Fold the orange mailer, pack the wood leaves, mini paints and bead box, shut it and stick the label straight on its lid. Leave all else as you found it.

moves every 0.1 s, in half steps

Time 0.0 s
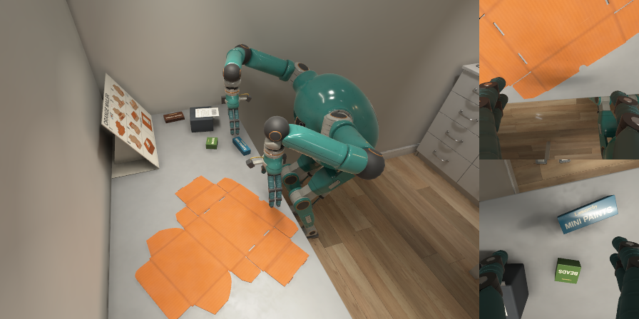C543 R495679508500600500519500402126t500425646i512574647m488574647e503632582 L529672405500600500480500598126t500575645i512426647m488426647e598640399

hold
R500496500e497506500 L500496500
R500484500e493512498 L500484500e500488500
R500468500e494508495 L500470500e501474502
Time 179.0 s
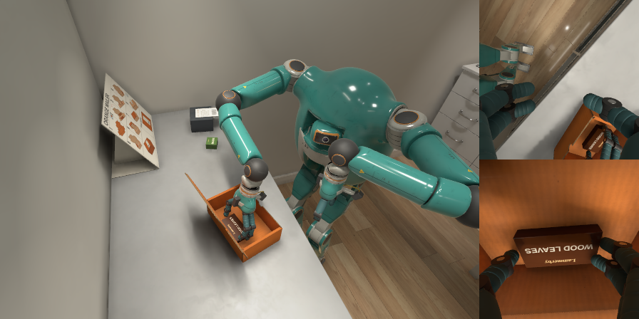C543 R501700385475595481556498417096t500440646i512558647m488549646e492631466 L568671380500600500444500417056t500537635i512464636m488464635e633620345

Rt500497500i500506500m500517500
R501514502i500502500m500518500
Rt500501500i500498500m500511499
Ri500497500m500502500
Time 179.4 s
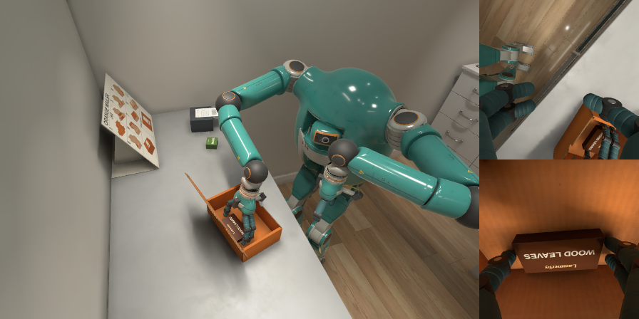C543 R501702385475595482556499417112t500436646i512564646m488568646e492632465 L568671380500600500444500417056t500537635i512464636m488464635e633620345

Rm500495500
R500496500m500493501
R500460500i500498500
R499412498i500499500
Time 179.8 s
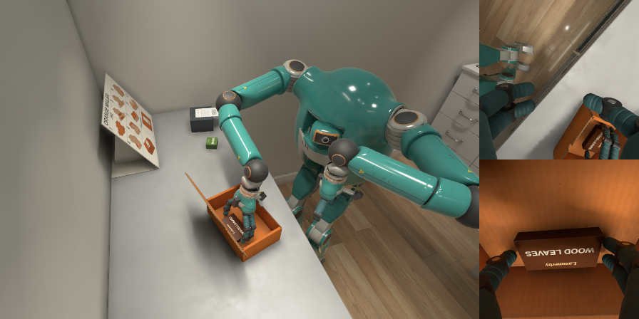C543 R501699386474595482556500417108t500437646i512561646m488563647e492630465 L567671380500600500444500417056t500537635i512464636m488464635e633620345

R500384500m500499500
R500384500i500501500
R500422500e502454503
R500472500
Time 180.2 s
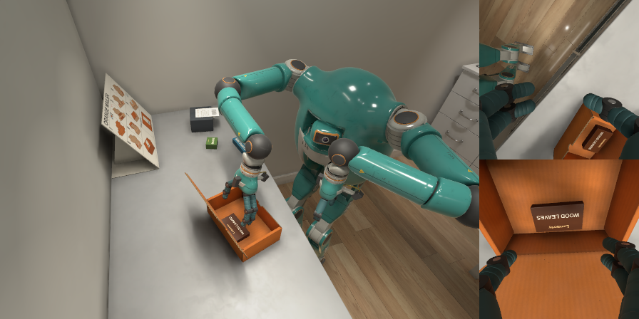C543 R501676386474595482556500417107t500437646i512562646m488562647e492618467 L568671380500600500444500417056t500537635i512464636m488464635e633619345

R500498500
hold
R500500503t500498500i500503500m500503500
R495498539502496496500t500489500i500511500m500511500
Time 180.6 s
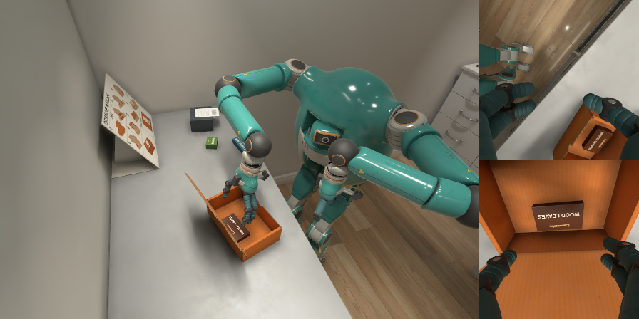C543 R501676386474595483556500417109t500437646i512563646m488562647e492617467 L568671380500600500444500417056t500537635i512464636m488464635e633620345

R488496584507492492500t500491501i500509501
R482494609508490491500t500493500i500508500m500508500
R483494613508490491500t500497499i500503500
R486494614508490491500t500498499m500501500e463488601
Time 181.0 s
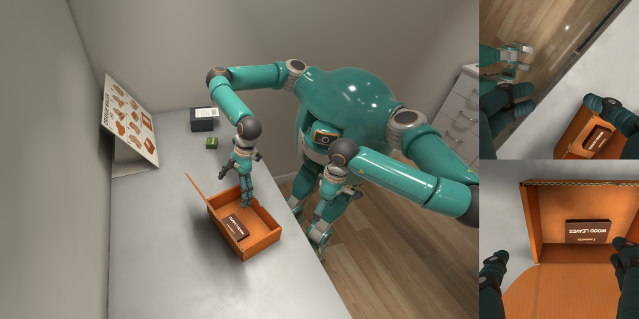C543 R498675407481597485562501421126t500426646i512574647m488574647e482617485 L567671380500600500444500417056t500537635i512464636m488464635e633619345

R486494614510488490500e470486603
R486494614510488490500e477488605
R485496612510490490500e485490606
R485492612508490491500
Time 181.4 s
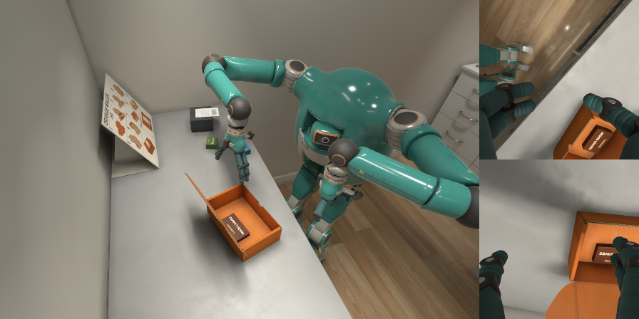C543 R495673432488599490568501427126t500425645i512574647m488574647e477614508 L568671380500600500444500417056t500537635i512464636m488464635e633620345

R485492612510488490500
R485496612510488490500
R485494612510490490500
R485492612508490491500
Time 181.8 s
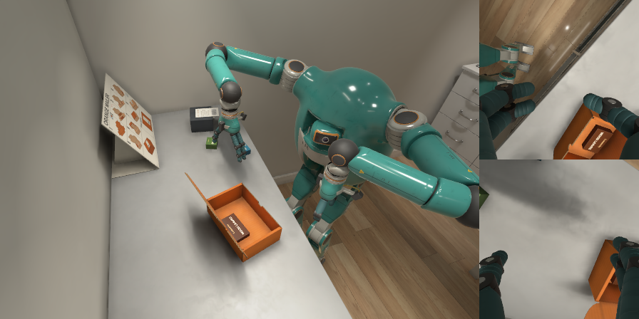C543 R491672456495600496574500433126t500425645i512574647m488574647e479611532 L568671380500600501444500417056t500537635i512464636m488464635e633620345

R485494609508490491500
R490496573507494492500
R498498527
hold
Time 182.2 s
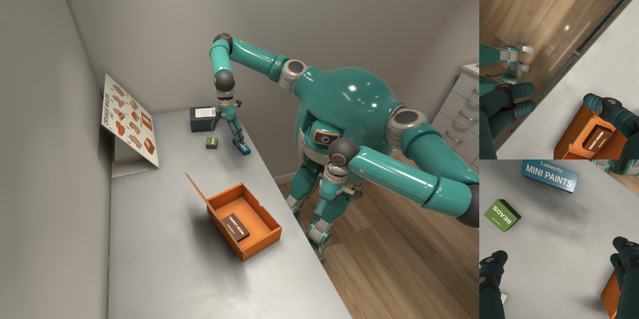C543 R490671472500600499577499437126t500425645i512574647m488574647e484609547 L568671380500600500444500417056t500537635i512464636m488464635e633620345

hold
hold
B502503493
B505508480
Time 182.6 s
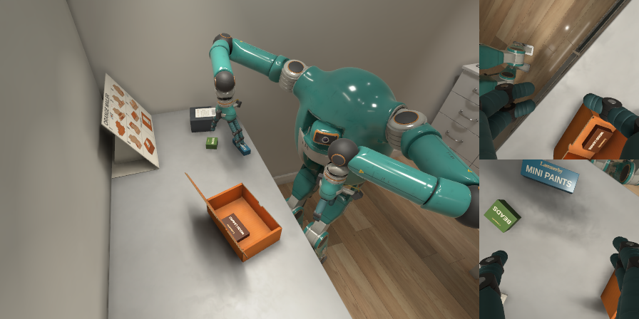C543 R490671473500600500577499436126t500425645i512574647m488574647e485609547 L567671380500600500443500418056t500537635i512464636m488464635e632620344

B510515463
B515521449
B518525439
B519527433
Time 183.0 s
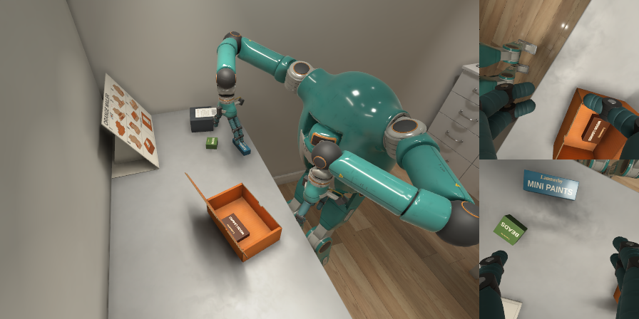C543 R491671479500600500567500426126t500425645i512574647m488574647e496609553 L554671376500600500432500427056t500537635i512464636m488464635e614620331

B519527432
B518525437
B515521446
R498502501500498500500 B511516459
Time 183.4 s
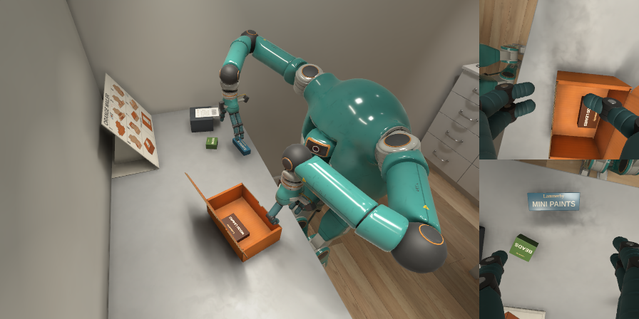C543 R493671487500600500552500414126t500425645i512574647m488574647e513609559 L536671374500600500419501441056t500537635i512464636m488464635e586620319

B507510474
B503504489
hold
hold
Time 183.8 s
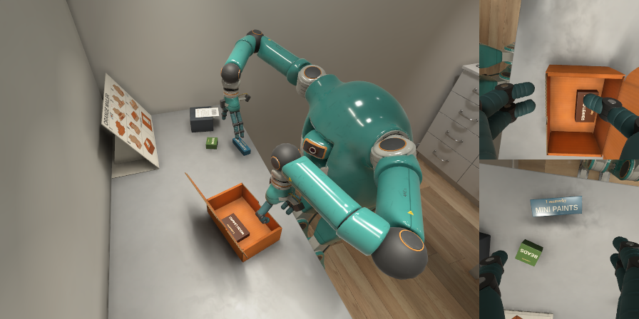C543 R494671489500600500548500412126t500425645i512574647m488574647e518609560 L531671374500600500417500445056t500537635i512464636m488464635e579620317

hold
hold
hold
hold
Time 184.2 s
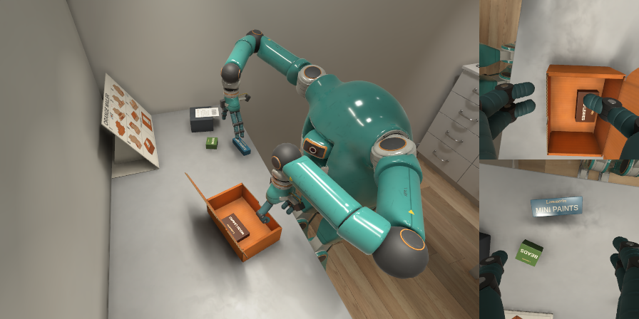C543 R494671489500600500548500412126t500425645i512574647m488574647e517609560 L532671374500600500417500445056t500537635i512464636m488464635e579620317

Re497522502
Re494536505
Re493534500
Re493534500
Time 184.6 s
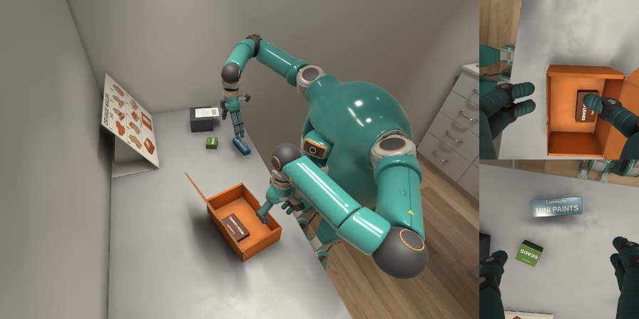C543 R494671489500600500548500412126t500425645i512574647m488574647e516615561 L532671374500600500417501445056t500537635i512464636m488464635e579620317

Re494538502
Re492544499
Re492544496
Re491548494
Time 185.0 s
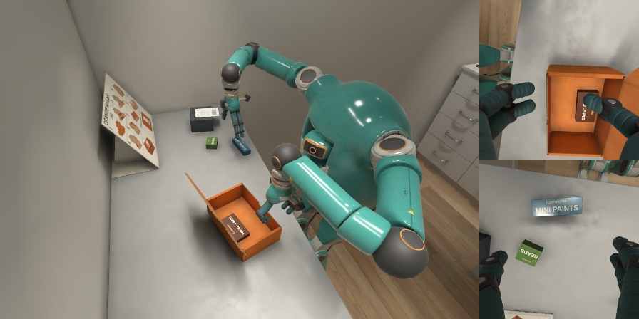C543 R494671489500600499548500412126t500425645i512574647m488574647e515623561 L532671374500600500417500445056t500537635i512464636m488464635e579620317

Re491552492
Re489558488
Re492544489
hold
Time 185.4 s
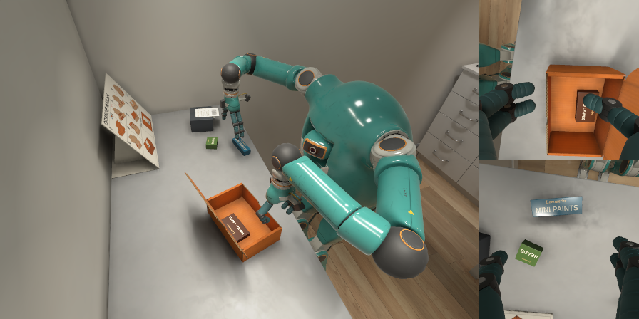C543 R494671489500600499548499412126t500425645i512574647m488574647e513635559 L532671374500600500417501445056t500537635i512464636m488464635e579620317

hold
hold
hold
hold
R490522510e511490512
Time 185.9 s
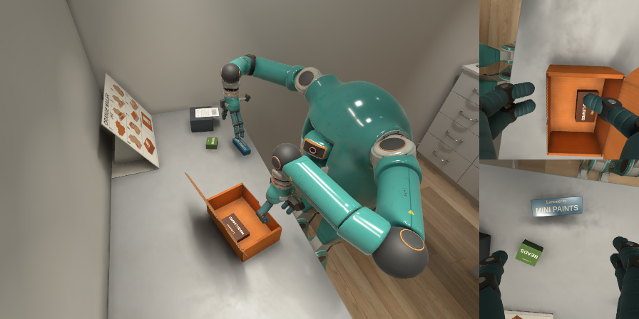C543 R494671489500600500548500412126t500425645i512574647m488574647e513635558 L532671374500600500417500445056t500537635i512464636m488464635e579620317

R490540520e523486523
R536538528e540480540
R582526528500498500500e551470547
R567512519
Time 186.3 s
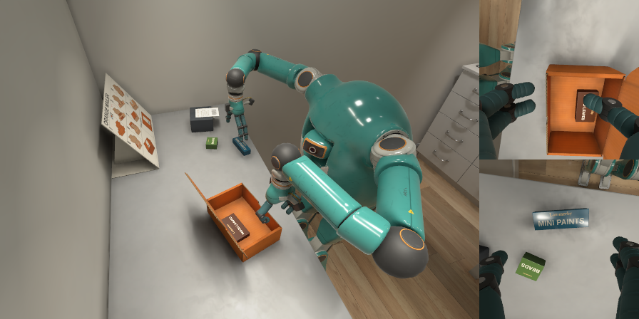C543 R501678495500600500549500413126t500425645i512574647m488574647e521630566 L531671374500600500417500445056t500537635i512464636m488464635e579619317

R528504507
hold
hold
R501544502
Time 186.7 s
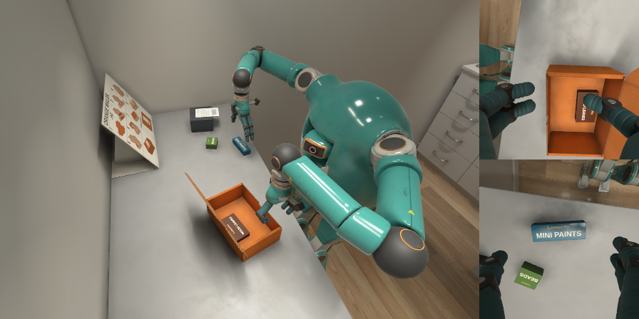C543 R504679495500600500549500413126t500425645i512574647m488574647e522629568 L531671374500600500417500445056t500537635i512464636m488464635e579619317

R505586504
R505590504
R503572500
R502554499
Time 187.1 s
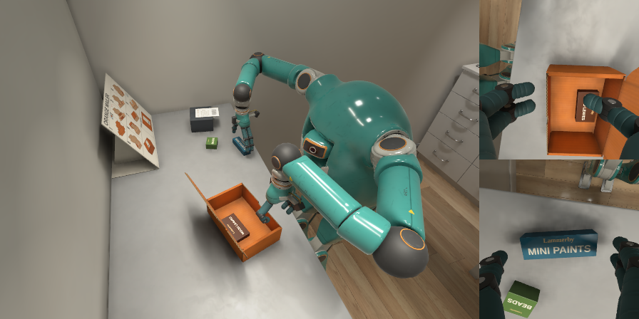C543 R505696496500600500549500413126t500425645i512574647m488574647e524637568 L532671374500600500417500445056t500537635i512464636m488464635e579619317

R500538500
R500520500
hold
hold
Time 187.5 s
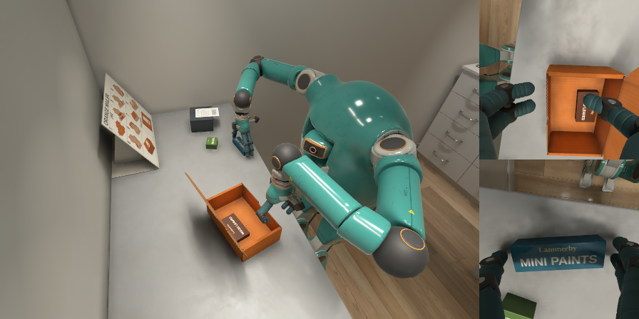C543 R505702496500600500549500413126t500425645i512574647m488574647e524640568 L532671374500600500417500445056t500537635i512464636m488464635e579619317

hold
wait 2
R500498503
hold
hold
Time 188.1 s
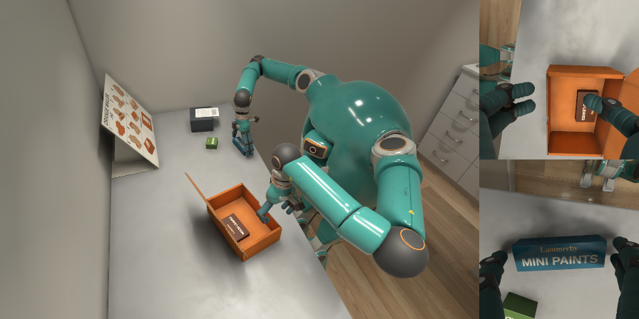C543 R505701496500600500549500413125t500428645i512571647m488571647e524640568 L532671374500600500417500445056t500537635i512464636m488464635e579619317

hold
Rt500506500i500495500m500495500
hold
Rt500505500i500495500m500496500
Rt500504500i500496500m500496500
Ri500495500m500496500
Rt500503500i500496500m500496500
Rt500503500i500496500m500496500
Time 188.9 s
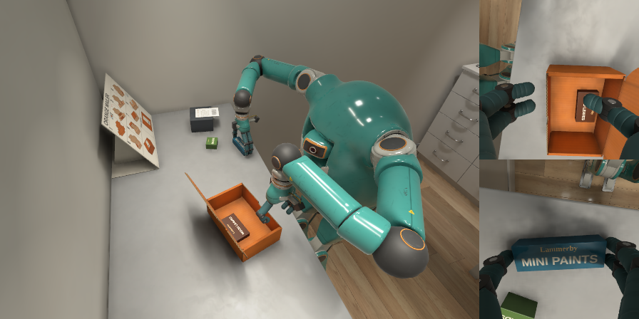C543 R505701496500600500549500413112t500435646i512564647m488564647e524640568 L532671374500600500417500445056t500537635i512464636m488464635e579619317

Rt500503500i500496500m500496500
Rt500503500i500496500m500496500
Rt500501500i500496500m500496500
Ri500499500m500501500
Rt500505502i500498501m500498501
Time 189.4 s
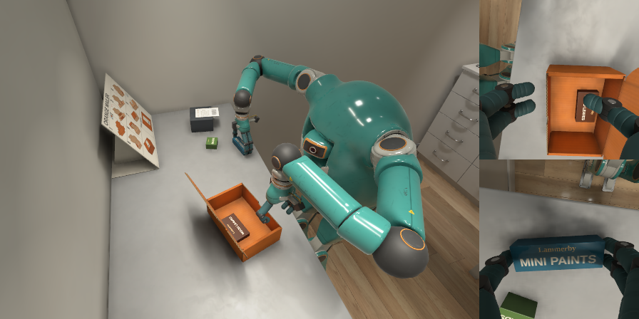C543 R505701496500600500549500413108t500436645i512560647m488561647e524640568 L532671374500600500417500445056t500537635i512464636m488464635e579619317

Rt500510502i500495501m500495501
Rt500511502i500493501m500492501
Ri500491501m500492501
Rt500510501m500492501
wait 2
R500456500
R497412500
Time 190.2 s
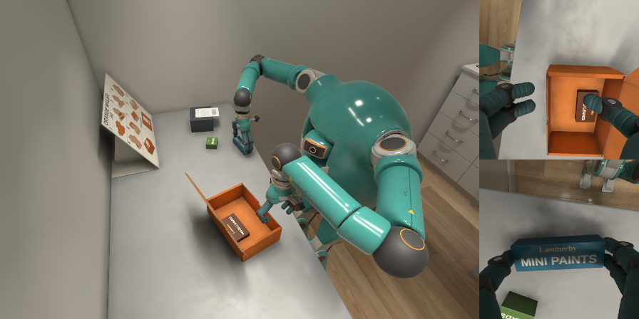C543 R505698496500600500549500413105t500438646i512560647m488560647e524638569 L532671374500600500417500445056t500537635i512464636m488464635e579620317

R486394495
R472404489500504500500
R442428483500508500500
R425452477502512499500
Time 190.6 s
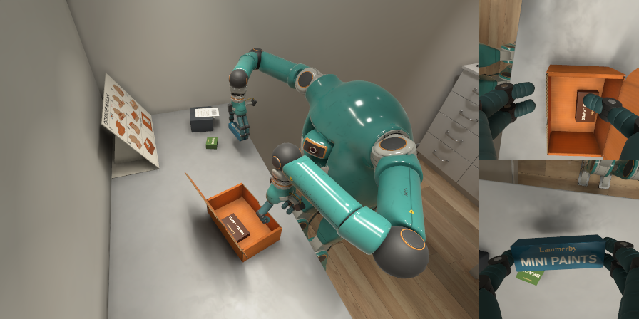C543 R499678494499600500546500411105t500438646i512560647m488560647e519631565 L532671374500600500417500445056t500537635i512464636m488464635e579619317

R457462473502522499500e459498463
R498464474500528500500e477476477
R512476486500518500500e492478493
R508492497500506500500
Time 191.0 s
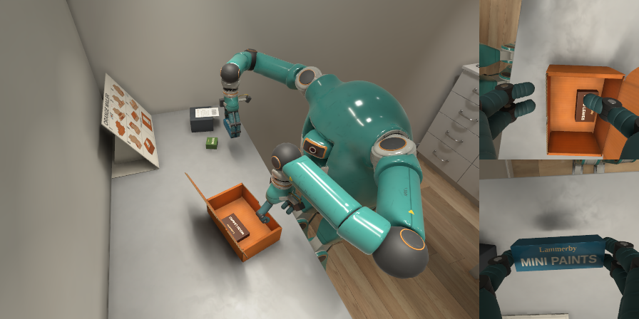C543 R494670489500600500532500405105t500438646i512560647m488560647e514629559 L532671374500600500417500445056t500537635i512464636m488464635e579619317

hold
hold
hold
hold
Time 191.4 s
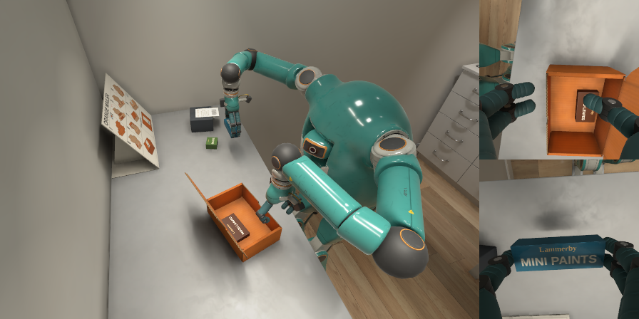C543 R494671489500600500532500405105t500438646i512560647m488560647e514629559 L532671374500600500417500445056t500537635i512464636m488464635e579620317

B499499505
B498498518
R500500500 B497498536
B496497551
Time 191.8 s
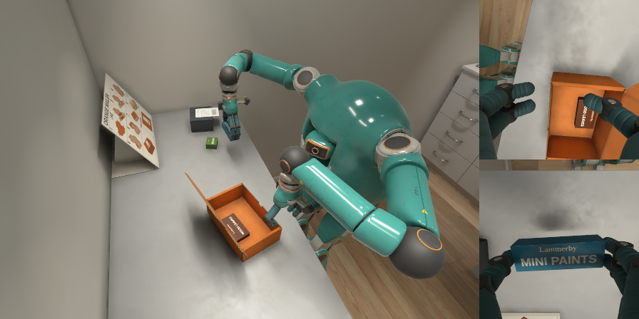C543 R492671482501600500539500408105t500438646i512560647m488560647e508629555 L538671370500600500421500439056t500537635i512464636m488464635e587619317

B495496560
B495496561
B496496555
B497497543
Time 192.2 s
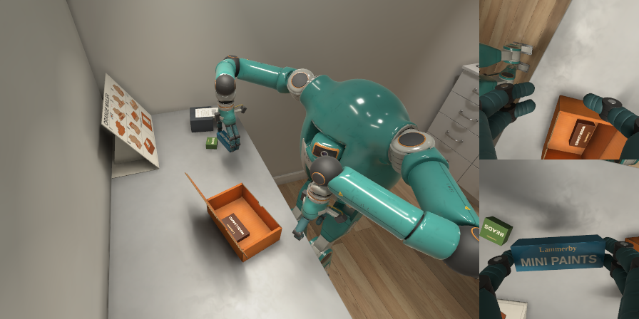C543 R490671465500600500554500416105t500438646i512560647m488560647e493629539 L555671362500600500433500426056t500537635i512464636m488464635e612619318

B498498527
hold
R500500500498500501500
hold
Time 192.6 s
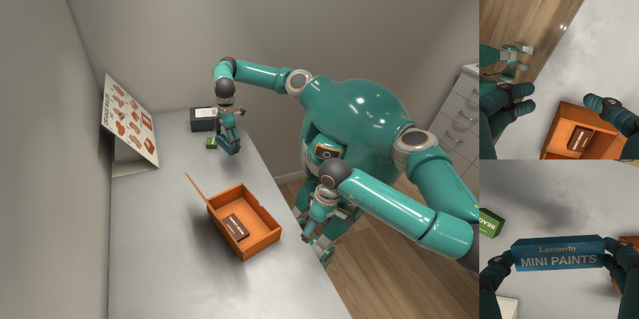C543 R490671461500600500557500418105t500438646i512560647m488560647e489629534 L558671361500600500435500424056t500537635i512464636m488464635e619619319

hold
hold
R515504456e478508454
R530508410e459512406
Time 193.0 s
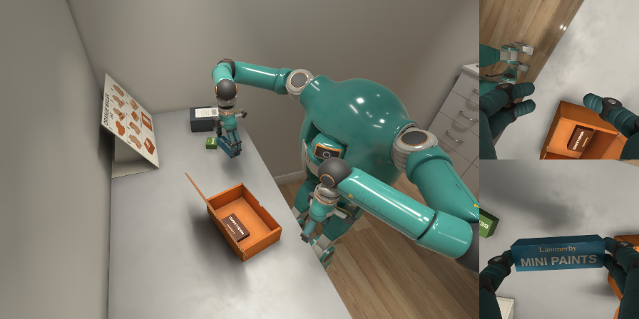C543 R492672455500600500557500418105t500438646i512560647m488560647e488629531 L558671362500600500435500424056t500537635i512464636m488464635e619620319

R535508391e459504386
R535506393e470500387
R534508396e480492387
R534508396e488494388
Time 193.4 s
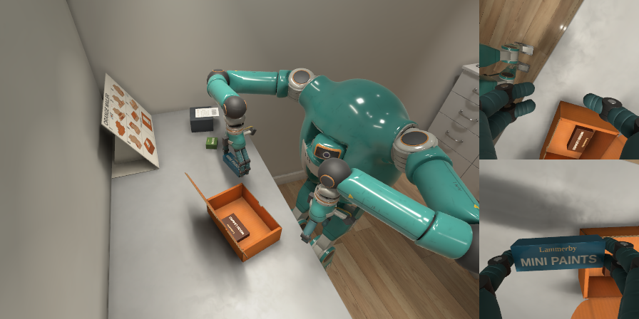C543 R500673432500600500557500418105t500438646i512560647m488560647e481629506 L557671361500600500435500424056t500537635i512464636m488464635e619620319

R534506396
R536508395
R536508395
R536508395
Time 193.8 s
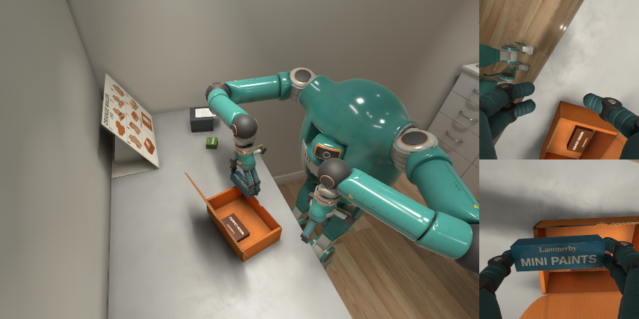C543 R508675409500600500557500418105t500438646i512560647m488560647e482631481 L557671361500600500435500424056t500537635i512464636m488464635e619620319

R534508396
R532508403
R520506440
hold
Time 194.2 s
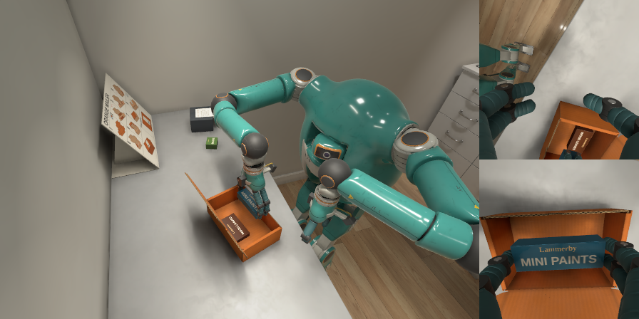C543 R514677393500600500557500418105t500438646i512560647m488560647e488631462 L558671361500600500435500424056t500537635i512464636m488464635e619620319

hold
hold
hold
hold
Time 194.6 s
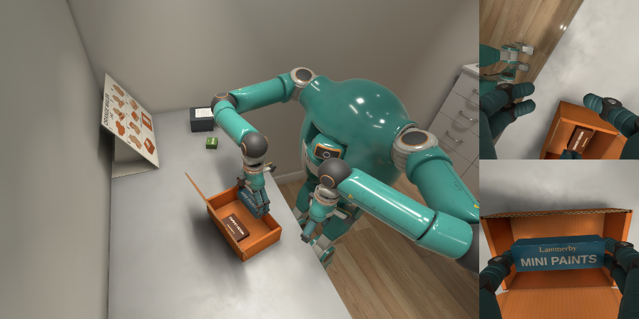C543 R513677393500600500557500418105t500438646i512560647m488560647e488632462 L557671361500600500435500424056t500537635i512464636m488464635e619620319

R501548504500502500500
R503594510
R504602509
R501578502e503534508
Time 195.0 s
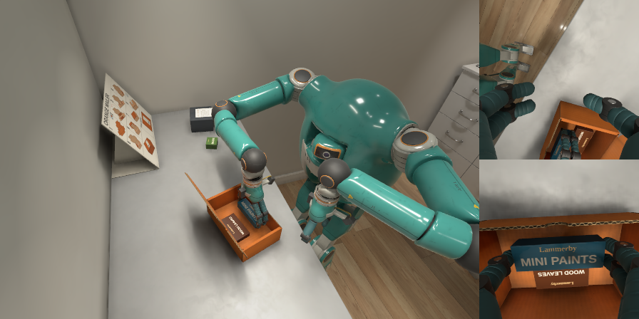C543 R514694394500600500556500417105t500438646i512560647m488560647e488640464 L557671361500600500435500424056t500537635i512464636m488464635e619620319

R500558500
R500540500
R501522502
R500506500
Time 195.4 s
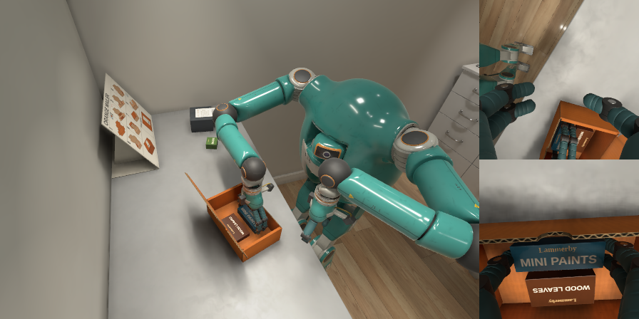C543 R514701394500600499556499417105t500437646i512560647m488560647e489644465 L558671361500600500435500424056t500537635i512464636m488464635e619619319

hold
hold
R500500500
hold
hold
hold
R500500500
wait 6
R500500500
hold
R500502500t500506501i500495501m500496501
R500504500t500501500i500499500m500499500
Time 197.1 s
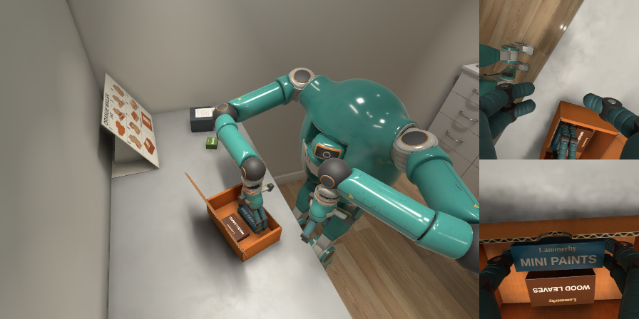C543 R514701394500600500556500417106t500437645i512560647m488560647e489644465 L557671361500600500435500424056t500537635i512464636m488464635e619619319

R498506501t500499500i500501500m500501500
Rt500497500i500503500m500503500
Rt500496500i500504500m500504500
Rt500493500i500507500m500507500
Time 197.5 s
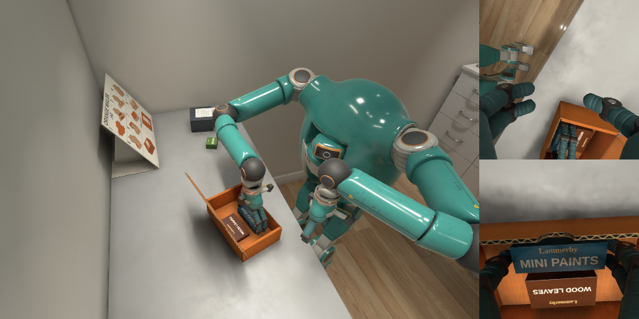C543 R514701394500600500556500417114t500433645i512564647m488565647e489644465 L557671361500600500435500424056t500537635i512464636m488464635e619620319

Rt500494500i500507500m500506500
Rm500505500
Ri500502500
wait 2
R500498500
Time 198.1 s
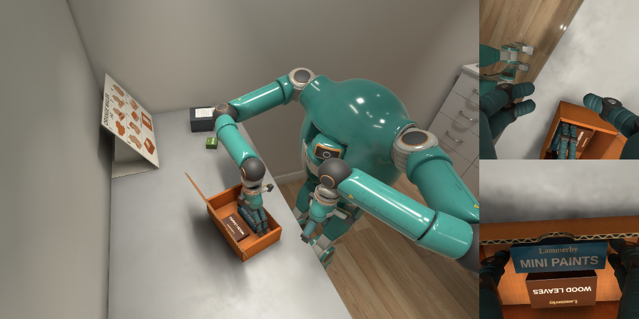C543 R514701394500600500556500417126t500428645i512571647m488571647e489644465 L557671361500600500435500424056t500537635i512464636m488464635e619619319

R500476500
R500432500
R500398500
R500390500
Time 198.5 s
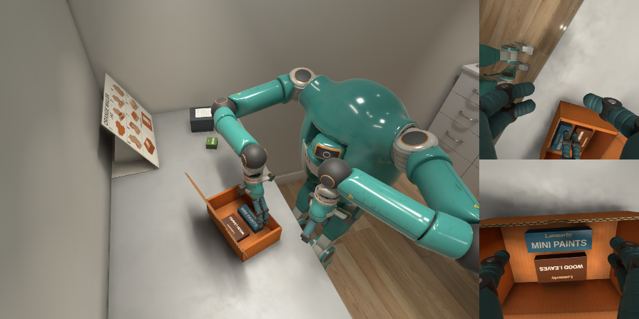C543 R514685394500600499556499417126t500428645i512571647m488571647e488638465 L557671361500600500435500424056t500537635i512464636m488464635e619619319

R500410500
R500454500
hold
R500502500
hold
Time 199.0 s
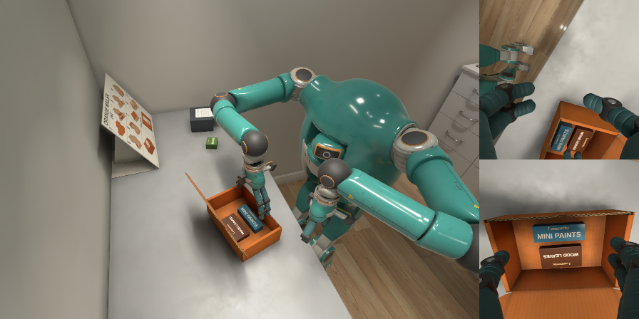C543 R514676394500600500556500417126t500428645i512571647m488571647e488632463 L557671361500600500435500424056t500537635i512464636m488464635e619620319

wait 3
R500502497
hold
R500500500
hold
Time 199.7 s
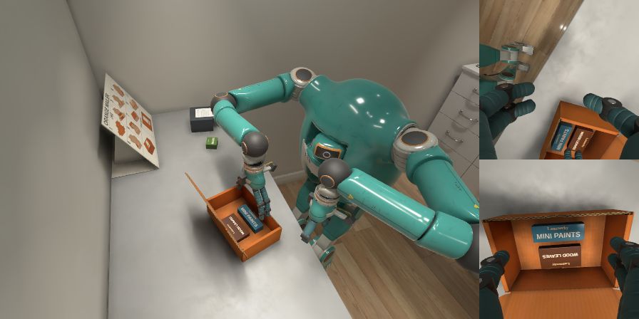C543 R514677394500600500556500417126t500428645i512571647m488571647e488632463 L557671361500600500435500424056t500537635i512464636m488464635e619619319

R496500505t500505500i500497500m500497500
R480502540500490500500t500513500i500488500m500489500
R459502581500478500500t500512500i500488500m500489500
R446502601500472500500t500509500i500489500m500490500
